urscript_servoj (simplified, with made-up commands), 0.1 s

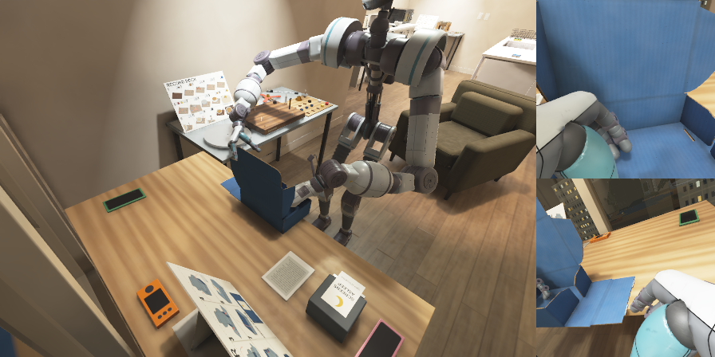R joints 31 72 -39 107 111 -21 13, 580 -298 46, -6 79 -62, 99 0 -10, 85, tips 21 -14 152, 22 129 153, 9 54 93. L joints 38 24 -27 105 31 -58 44, 709 47 29, 5 -54 -84, -100 -3 -4, 40, tips 21 -28 153, 29 -88 155, 6 -88 154. Torso joints 487. Base. Camera 1297 519 751, -58 -54 -62, -70 71 4
right: servoj([0.5439, 1.2541, -0.6812, 1.8675, 1.9387, -0.3689, 0.2205])
right: rq_move(72)
right: set_thumb([0.021, -0.014, 0.152])
right: set_index([0.022, 0.129, 0.153])
right: set_middle([0.009, 0.054, 0.093])
left: servoj([0.6666, 0.4242, -0.4716, 1.8361, 0.5350, -1.0107, 0.7727])
left: rq_move(169)
left: set_thumb([0.021, -0.028, 0.153])
left: set_index([0.029, -0.088, 0.155])
left: set_middle([0.006, -0.088, 0.154])
set_torso([0.487])
set_base([0.000, 0.000, 0.0000])

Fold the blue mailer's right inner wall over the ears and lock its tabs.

right: servoj([0.5496, 1.2358, -0.6861, 1.8511, 1.9294, -0.3751, 0.2179])
right: set_thumb([0.022, -0.014, 0.152])
right: set_middle([0.008, 0.055, 0.093])
left: servoj([0.6735, 0.4177, -0.4786, 1.7958, 0.5584, -1.0107, 0.7627])
left: rq_move(145)
left: set_thumb([0.021, -0.027, 0.153])
left: set_middle([0.002, -0.110, 0.160])
set_torso([0.486])
